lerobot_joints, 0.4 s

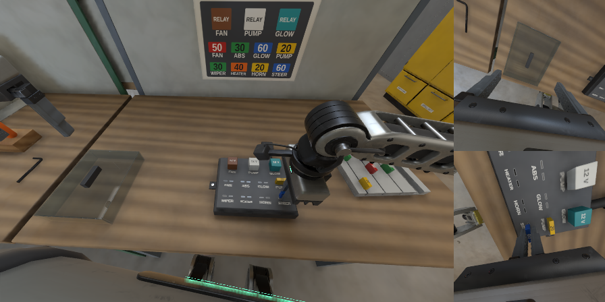R joints 76 39 -82 132 -98 96 -4, 296 -107 68, 0 0 -100, 99 11 0, 8. L joints 105 96 -75 122 105 -116 44, 270 411 224, 0 0 -100, 26 -97 0, 110. Torso joints 398. Base. Head 9 50. Camera 116 12 417, 64 10 -76, 16 -99 0
{"right_j1.pos": 76.4, "right_j2.pos": 39.2, "right_j3.pos": -82.1, "right_j4.pos": 132.4, "right_j5.pos": -98.3, "right_j6.pos": 96.2, "right_j7.pos": -4.4, "right_grip.pos": 7, "left_j1.pos": 104.7, "left_j2.pos": 96.3, "left_j3.pos": -75.1, "left_j4.pos": 122.3, "left_j5.pos": 105.3, "left_j6.pos": -115.6, "left_j7.pos": 44.2, "left_grip.pos": 100, "t1.pos": 398.1, "forward.pos": 0.0, "left.pos": 0.0, "turn_left.pos": 0.0, "pan.pos": 9.0, "tilt.pos": 49.6}

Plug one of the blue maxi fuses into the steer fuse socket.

{"right_j1.pos": 75.6, "right_j2.pos": 39.3, "right_j3.pos": -82.9, "right_j4.pos": 132.2, "right_j5.pos": -99.6, "right_j6.pos": 95.6, "right_j7.pos": -4.7, "right_grip.pos": 0, "left_j1.pos": 104.7, "left_j2.pos": 96.3, "left_j3.pos": -75.1, "left_j4.pos": 122.3, "left_j5.pos": 105.3, "left_j6.pos": -115.6, "left_j7.pos": 44.2, "left_grip.pos": 100, "t1.pos": 398.0, "forward.pos": -0.1, "left.pos": 0.0, "turn_left.pos": 0.0, "pan.pos": 8.9, "tilt.pos": 49.6}
